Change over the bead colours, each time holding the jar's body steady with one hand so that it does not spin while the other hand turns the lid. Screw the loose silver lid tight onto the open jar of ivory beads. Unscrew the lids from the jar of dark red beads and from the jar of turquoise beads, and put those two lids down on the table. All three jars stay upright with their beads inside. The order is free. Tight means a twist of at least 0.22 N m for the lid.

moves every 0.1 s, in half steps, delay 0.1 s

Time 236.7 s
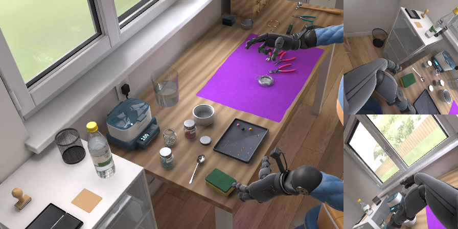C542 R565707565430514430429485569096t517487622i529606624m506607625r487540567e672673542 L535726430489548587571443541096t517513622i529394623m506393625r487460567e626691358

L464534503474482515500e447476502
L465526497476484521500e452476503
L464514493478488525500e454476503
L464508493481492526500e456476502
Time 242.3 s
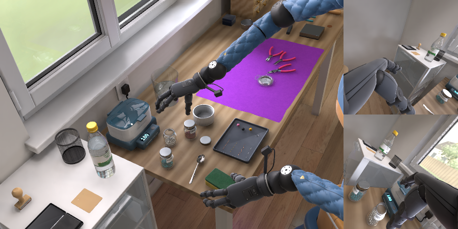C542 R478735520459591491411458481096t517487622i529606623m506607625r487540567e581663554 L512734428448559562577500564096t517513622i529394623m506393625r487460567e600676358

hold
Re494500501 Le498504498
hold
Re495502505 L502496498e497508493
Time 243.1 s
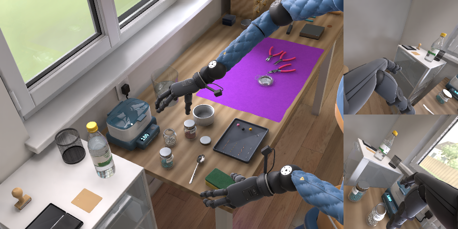C542 R478735520459591491411458481096t517487622i529606623m506607625r487540567e580663557 L512734427448559562577500564096t517513622i529394623m506393625r487460567e599679356

Re494504511 Le494516489
Re494504511 Le494516489
Re494506511 Le492518489
Re494506513 Le491520487
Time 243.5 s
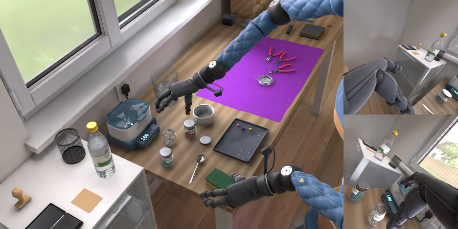C542 R478734520459591492411458481096t517487622i529606623m506607625r487540567e580664559 L512734427448559562577500564096t517513622i529394623m506393625r487460567e598682354

Re494506513 Le490522488
Re494508513 Le490522488
Re494508513 Le490522488
Re494510513 Le490524488
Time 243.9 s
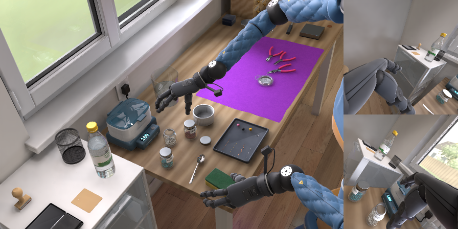C542 R478734520459591491411458481096t517487622i529606623m506607625r487540567e579665563 L512734427448559562577500564096t517513622i529394623m506393625r487460567e596687351

R502494498e496512513 L504496499e487526486
Re496514513 Le487526486
Re496514511 Le488526488
Re498514511 Le486526490
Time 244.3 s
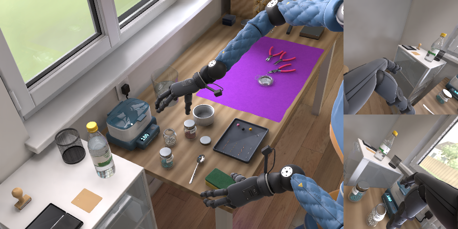C542 R478734520459591492411458481096t517487622i529606623m506607625r487540567e579668566 L513734427448559562577500564096t517513622i529394623m506393625r487460567e594693347

Re498514511 Le486528490
R502496500e498516511 Le486528490
Re500518510 Le486528490
Re500518508 Le484528493
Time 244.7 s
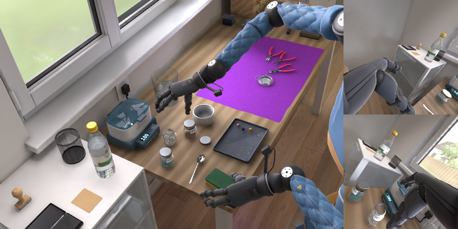C542 R477734520459591491411458481096t517487622i529606623m506607625r487540567e579671569 L513734427448559562577500564096t517513622i529394623m506393625r487460567e591699345

Re500520508 Le484528493
Re500520508 Le484528493
Re500520508 Le482526493
Re502522508 Le482526493
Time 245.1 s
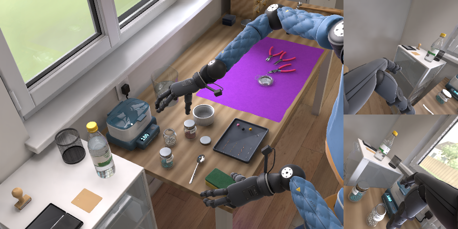C542 R478734520459591491411458481096t517487622i529606623m506607625r487540567e579675571 L513734428448559562577500564096t517513622i529394623m506393625r487460567e588705343

Re501524506 Le483528495
Re501524506 Le483528495
Re501524506 Le481526496
Re501526506 Le481528496
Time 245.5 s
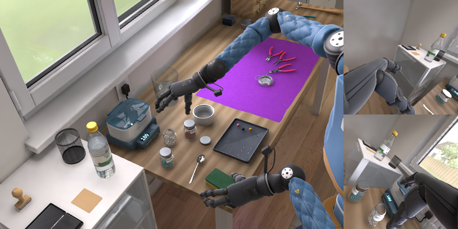C542 R478734520459591491411458481096t517487622i529606623m506607625r487540567e580680573 L513734427448559562577500564096t517513622i529394623m506393625r487460567e584711342

Re501528504 Le479528498
Re501528504 Le479528498
Re499528504 Le477526498
Re499530504 Le477528498
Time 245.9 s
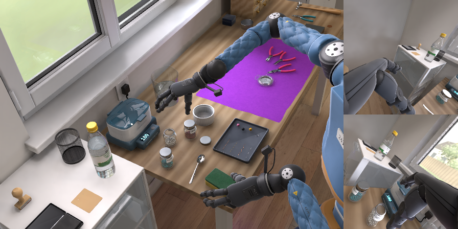C542 R478734520459591491411458481096t517487622i529606623m506607625r487540567e581685575 L513734427448559562577500564096t517513622i529394623m506393625r487460567e580718341

Re498532502 Le478528500
R504498499e498530502 Le478526500
R504498499e498530502 Le476526501
Re496532501 L502498500e474528503
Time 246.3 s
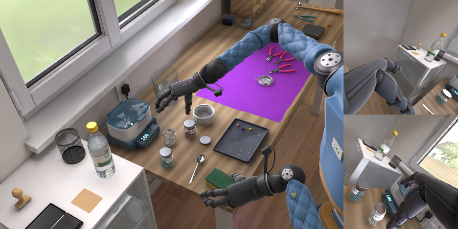C542 R478734520459591491411458481096t517487622i529606623m506607625r487540567e582692576 L513733427448559562577500564096t517513622i529394623m506393625r487460567e575724341

Re496534501 Le474528503
Re496532501 Le474524503
Re494528499 Le478522502
Re494524499 Le482518503
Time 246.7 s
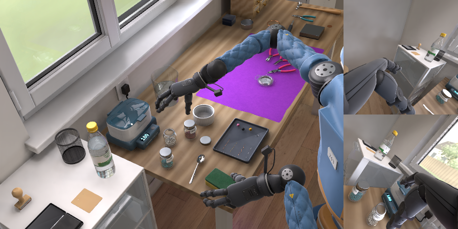C542 R478734520459591491411458481096t517487622i529606623m506607625r487540567e582698576 L513734427448559562577500564096t517513622i529394623m506393625r487460567e569729341

Re494522499 Le484516503
R502500500e494520499 Le484516503
R502500498e494520499 Le486514503
Re493516497 L502500498e488512502
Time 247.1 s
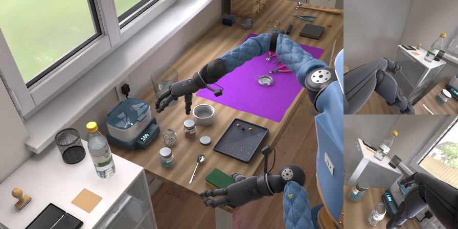C542 R478735520459591491411458481096t517487622i529606623m506607625r487540567e582703577 L513734428448559562577500564096t517513622i529394623m506393625r487460567e565733342

Re494514499 Le490510502
hold
Re494510499 Le494508501
R502498500
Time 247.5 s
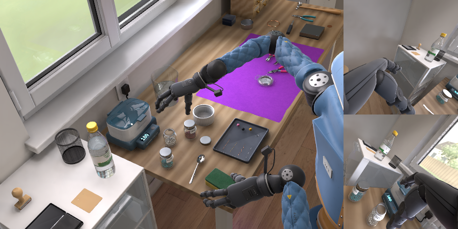C542 R478734520459591491411458481096t517487622i529606623m506607625r487540567e582706577 L513734427448559562577500564096t517513622i529394623m506393625r487460567e563735343

hold
hold
hold
L502500500
hold
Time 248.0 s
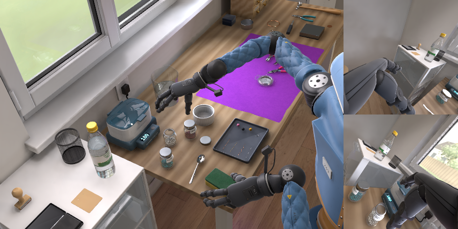C542 R478735520459591491411458481096t517487622i529606623m506607625r487540567e582706577 L513734427448559562577500564096t517513622i529394623m506393625r487460567e562736343

hold
R495504495504500487500t500503501i500497501m500497500
R484514489505500473500t500508502i499492501m500491500
R474522483509500462500t500512502i499489501m500488500
R472524481512498455500t500510501i499488500m500488500e406516455
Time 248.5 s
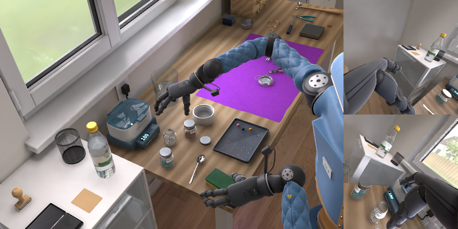C542 R476737519468595493407468481096t517490623i529602625m506603625r487540567e576708575 L513734428448559562577500564096t517513622i529394623m506393625r487460567e562736343

R476522482511498459500t500511500i499489500m500488500e416506453
R483514485507498470500t500509500i500496500m500495500
R494506491503500483500t500503500i500495500m500495500
Rt500503500m500496500
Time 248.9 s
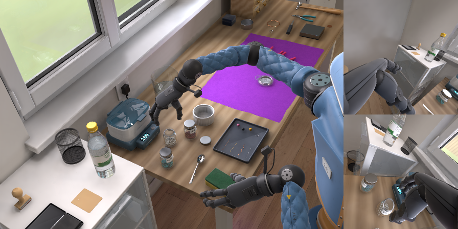C542 R471742516498600499402498478067t517505624i527588625m506589625r487540567e559710566 L512734428448559562577500564096t517513622i529394623m506393625r487460567e562736343

R502496500t500504500i500498500m500497500
Rt501524498i499490500m500489499r500500498
Rt500501500i500499500m500499500r500501500
Rm500502500r500500501
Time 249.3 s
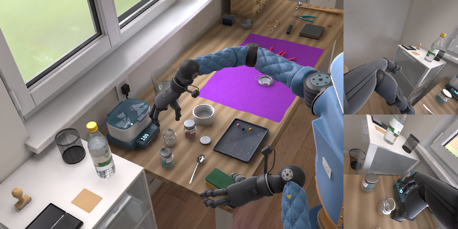C542 R471743516500600499402500478054t517513624i527584625m506583624r487540566e558710565 L513734427448559562577500564096t517513622i529394623m506393625r487460567e562736343

Rt499489500r500500501
R502496502i500502500
hold
hold
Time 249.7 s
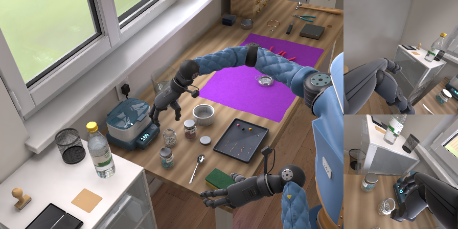C542 R471743516500600499402500478059t517509624i527584625m506585624r487540567e558710565 L513734427448559562577500564096t517513622i529394623m506393625r487460567e562736343

hold
R502514498t500503500i500498500m500497500
R502532498t500506500
R504540497502500500500t501522497i499490499m500490498r500500498
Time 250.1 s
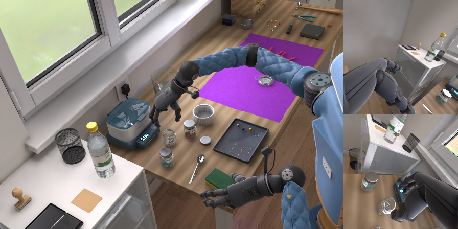C542 R471745516500600500402500478057t517510624i527584625m506584624r487540567e558710565 L513734428448559562577500564096t517513622i529394623m506393625r487460567e562736343

R504540499t500504500i500498500m500498500r500500499
R502538500t500495500i500501500m500502501r500500501
R502532498m500504501r500500501
R502518498
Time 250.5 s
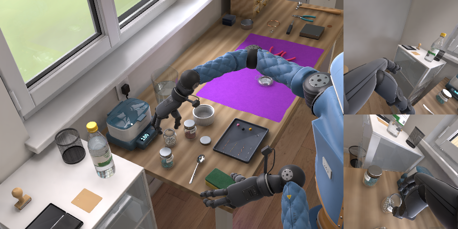C542 R471754516500600500402501478049t517515623i527581625m506581625r487540566e559713566 L513734428448559562577500564096t517513622i529394623m506393625r487460567e562736343

hold
R504498499
hold
Rt500504500i500497500m500497500
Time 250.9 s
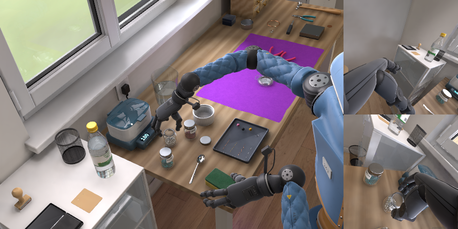C542 R471756516500600500402500478053t517512623i527582625m506582625r487540567e559714566 L513734428448559562577500564096t517513622i529394623m506393625r487460567e562736343

Rt500509500i499492500m500492500
Rt500513500i499488500m500488500
Rt500511500i499488500m500488500
Rt501500500i500499500m500499500
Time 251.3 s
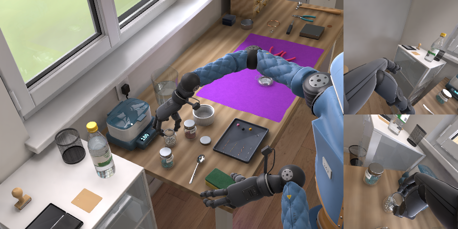C542 R471756516500600500402500478034t517522624i526572625m506572625r487540567e559714566 L513734428448559562577500564096t517513622i529394623m506393625r487460567e562736343

Rt501506499i500498499m500499499r500500499
Rt501515496i500494498m500496498r500500497
Rt501519495i499490498m500492497
Rr500500497
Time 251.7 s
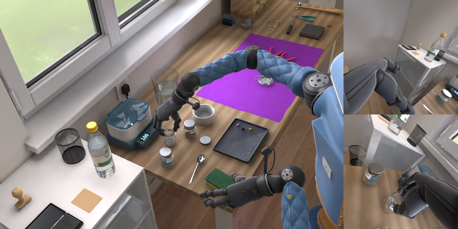C542 R471756516500600500402500478031t517524623i526572625m506571624r487540565e559714566 L513734428448559562577500564096t517513622i529394623m506393625r487460567e562736343

Rt502518495i499487497m500490497r500500497
Rt502512498i499490498m500493498r500500497
Rr500500497
Ri499491498r500500497
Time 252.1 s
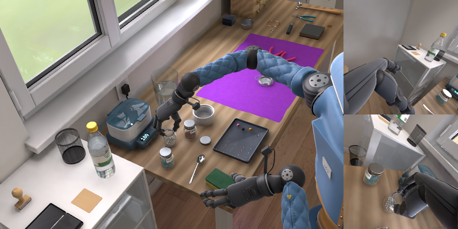C542 R471756516500600500402500478030t516524623i526571625m506570624r487540561e559714566 L513734428448559562577500564096t517513622i529394623m506393625r487460567e562736343

R504494497
R518488486r500501498
R534482473
R548486462
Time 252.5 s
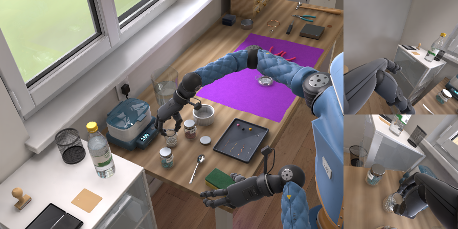C542 R473755514500600500402500479030t516523623i526571624m506570624r487541558e560713566 L512734428448559562577500564096t517513622i529394623m506393625r487460567e562736343

R555494457t502514497r500501499
R558500454t502515496
R557500457t502517496i499491498m500493498r500501499
R546504465t502519495i499489498m500492498
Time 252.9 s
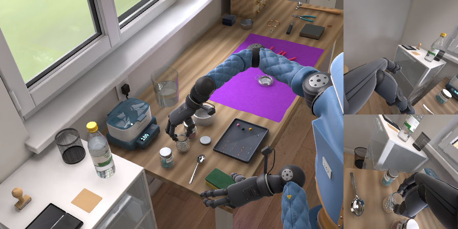C542 R485755505500600500402500479030t517523623i526571624m506570624r487542557e562713568 L513734428448559562577500564096t517513622i529394623m506393625r487460567e562736343

R532510476t502520495m500491497
R518508486t502516496i499490498m500493498
Rt502513497i499492498m500494498
hold
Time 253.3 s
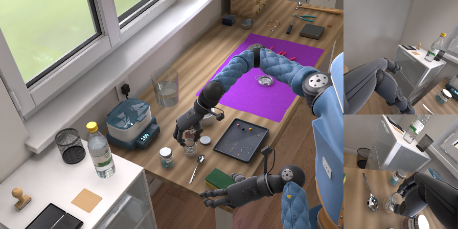C542 R491756500500600500402500479030t516524623i526571625m506570624r486543556e563713568 L513734428448559562577500564096t517513622i529394623m506393625r487460567e562736343

hold
hold
R502500498t501511498i500494499m500496499
Rt500503500i500498500m500499500
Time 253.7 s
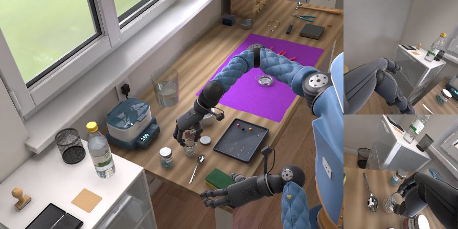C542 R491756500500600500402500479030t516523623i526571625m506569624r486543556e563713568 L513734428448559562577500564096t517513622i529394623m506393625r487460567e562736343

Rt500499500i500501500m500501500
Rt500499500i500502500m500502500
Rt500499500i500502500m500502500
Rt500498500i500502500m500503500
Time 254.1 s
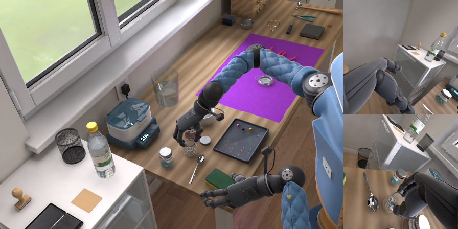C542 R491757500500600500402500479035t516521624i526573625m506571624r486543556e563714568 L512734428448559562577500564096t517513622i529394623m506393625r487460567e562736343

Rt501494500i501506500m500506500r500499502
Rt501489500i501511500m500512500r500499505
Rt500489500i501510500m500511500r500498506
Rt500493500r500499506
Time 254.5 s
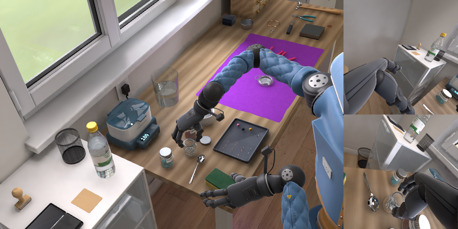C542 R491757500500600500402500478051t517513624i527581625m506580624r487541560e563714568 L513734428448559562577500564096t517513622i529394623m506393625r487460567e562736343

Rr500499505
hold
Rr500500502
hold
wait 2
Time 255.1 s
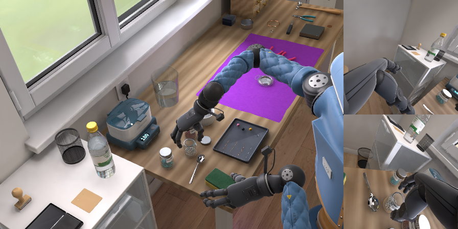C542 R491757500500600500402500478060t517508624i527585625m506585624r487540566e563714568 L513734428448559562577500564096t517513622i529394623m506393625r487460567e562736343

R502490500
R502468500
R504446501500492500500
R516442509500468500500
R528450521500444500500
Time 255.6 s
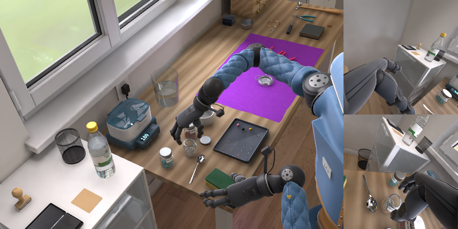C542 R491751501500600500403500476060t517508624i527585625m506585624r487540566e563712568 L513734428448559562577500564096t517513622i529394623m506393625r487460567e562736343

R534470528500430500500
R534488528500426500500
R534496528500424500500
R534498528500422500500
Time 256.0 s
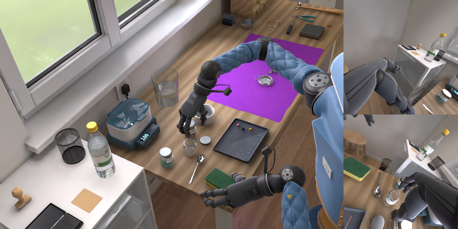C542 R497744506500600501426500433060t517508624i527585625m506585624r487540566e572709573 L513734428448559562577500564096t517513622i529394623m506393625r487460567e562736343

R534508530500424498500
R536524528500424498500
R526540519500446498500
R512550508500478500500
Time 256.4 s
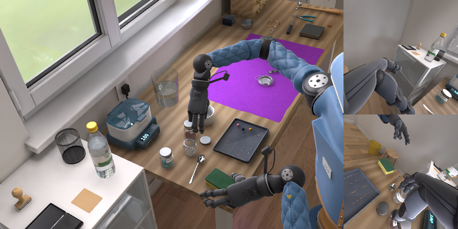C542 R504747513500600500475500403060t517508624i527585625m506585624r487540566e573709574 L513734428448559562577500564096t517513622i529394623m506393625r487460567e562736343

R504538501
R504514499502500500500
hold
hold
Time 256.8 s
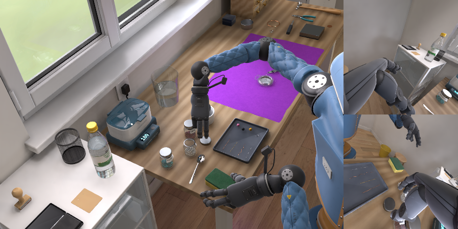C542 R506755514500600500485500401060t517508624i527585625m506585624r487540566e573710574 L513734428448559562577500564096t517513622i529394623m506393625r487460567e562736343

R502518498t500501500i500499500m500499500
R502542498t500504500i500498500m500498500
R504556497498500500500t501512500i500495500m500495500r500500498
R504556497t500501500i500499500m500499500r500500501
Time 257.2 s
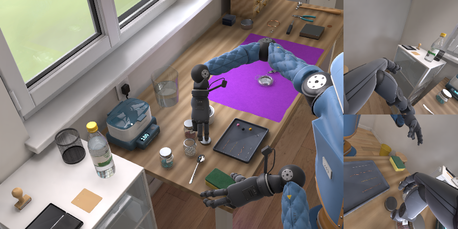C542 R506760513500600501485501401058t517509624i527584625m506584624r487540566e573711573 L513734428448559562577500564096t517513622i529394623m506393625r487460567e562736343

R504542499t500497500i500501500m500501500r500500501
R502528500
R502512500
hold
